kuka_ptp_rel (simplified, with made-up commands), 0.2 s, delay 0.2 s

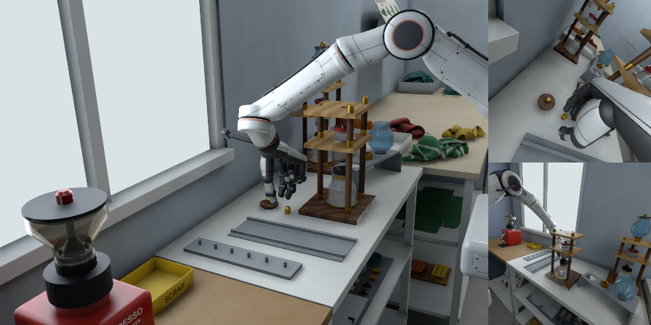R joints -9 47 78 -62 84 100, 702 -33 69, 1 1 -100, -13 -99 -1, 37, tips 21 37 177, 33 95 178, 9 96 178, -14 57 94, -30 55 84. Torso joints 531. Base. Camera 121 1099 593, 50 -81 -31, -86 -51 -5

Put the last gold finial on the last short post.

PTP_REL {A1 0.31, A2 0.15, A3 0.38, A4 0.05, A5 -0.65, A6 0.55}
GRIP(36.3)
